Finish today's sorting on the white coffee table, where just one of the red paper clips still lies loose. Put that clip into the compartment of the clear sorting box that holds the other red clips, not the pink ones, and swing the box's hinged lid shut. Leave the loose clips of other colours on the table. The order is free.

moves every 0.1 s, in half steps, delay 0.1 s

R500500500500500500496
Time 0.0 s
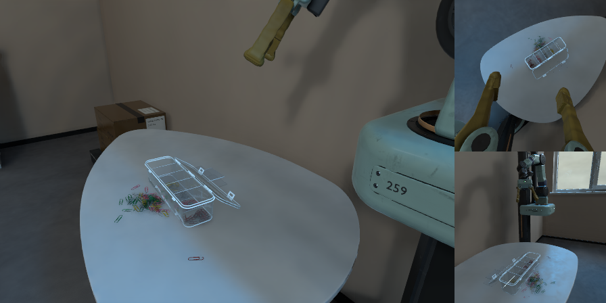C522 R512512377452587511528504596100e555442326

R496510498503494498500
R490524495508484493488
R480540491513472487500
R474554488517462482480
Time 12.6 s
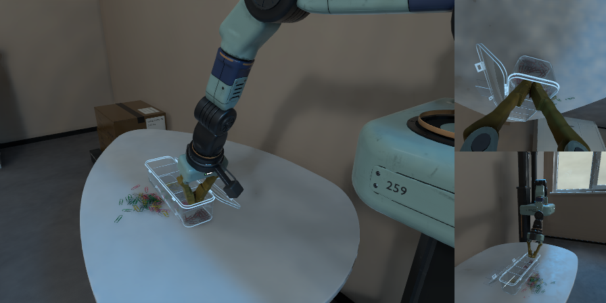C522 R480588390477591536415499448000e515491352

R498514504
R498506501
hold
hold
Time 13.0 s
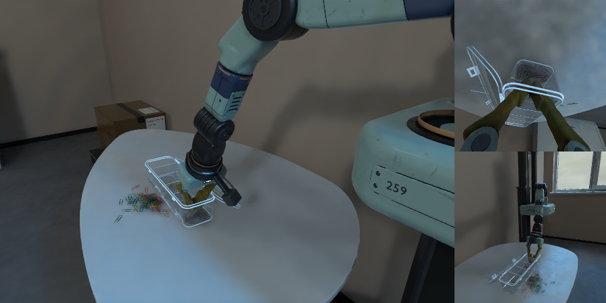C522 R480591391477590536415499448000e515495352

hold
R500500500500500500510
R500500500500500500507
hold
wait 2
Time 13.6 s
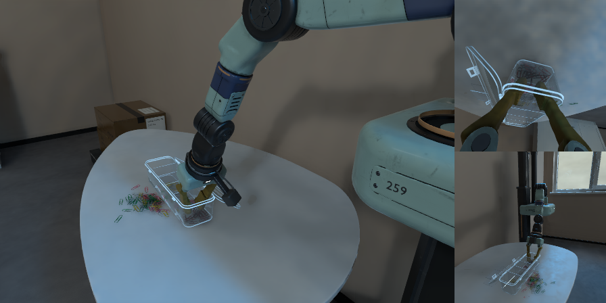C522 R480591391477590536415499448015e515495352

hold
R502490499
R502474496
R505462492
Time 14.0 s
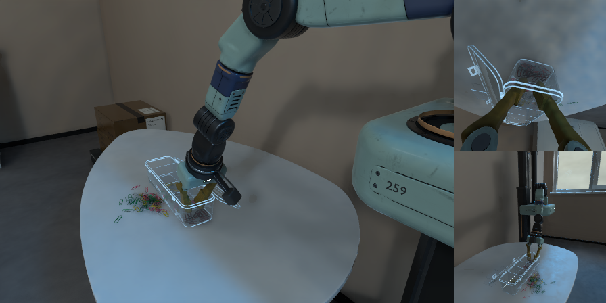C522 R480590391477590536415499447013e515495352

R505460490
R511456487504494495500
R515446482507486489500
R518450480513478483505
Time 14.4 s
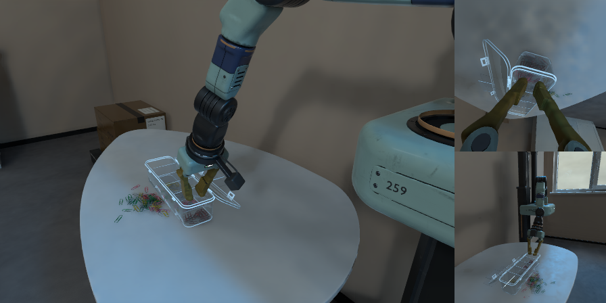C522 R481582389477590536416500446013e516485351

R521470485519470477500
R522486489521466473509
R522494494523464472500
R520498495523464472505
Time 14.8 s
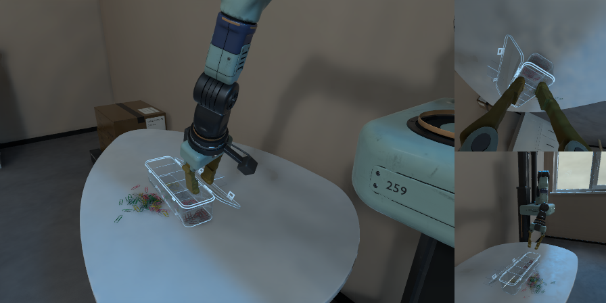C522 R485574385484588544432523430022e515477346

R519500496523462472500
R519500496523462472504
R520502495523464472500
R521502497523464472504
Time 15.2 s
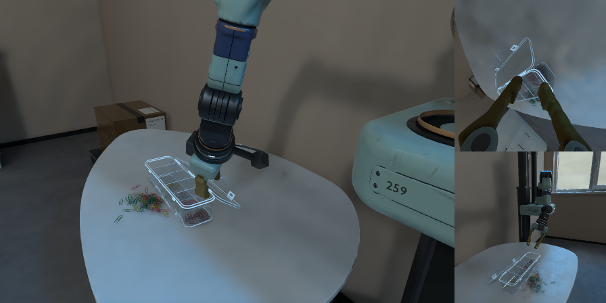C522 R489574385487583555460546421031e513478343

R520502498521464473500
R518502499521464473505
R519502496522462475500
R519504496524462474504
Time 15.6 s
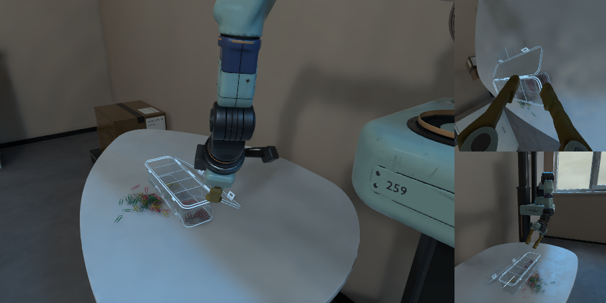C522 R493574384487576564492564423040e511480341

R520504498524464474500
R520506498524464474505
R518506499523462477500
R516508500524464478505
